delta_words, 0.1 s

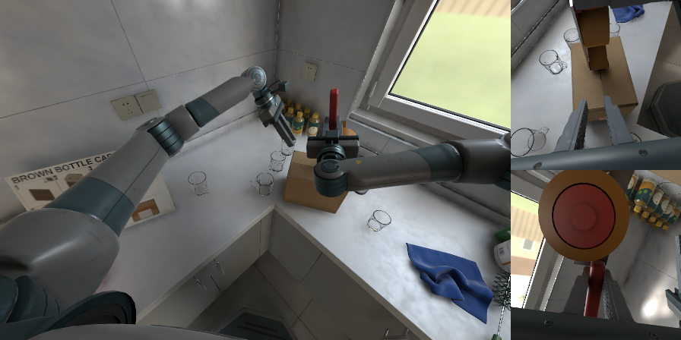R 252 320 529, 30 -1 95, -93 24 29, 22. L 138 432 572, 57 80 -18, -30 0 -95, 28. Base. Head 12 46. Camera 696, 0 72 69, 100 0 0

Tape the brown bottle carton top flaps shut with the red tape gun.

R left 65 down 10 away 21 tipnear 3 tipright 9 close 22 L left 36 up 70 away 37 tipnear 1 tipright 2 close 4 B500500500
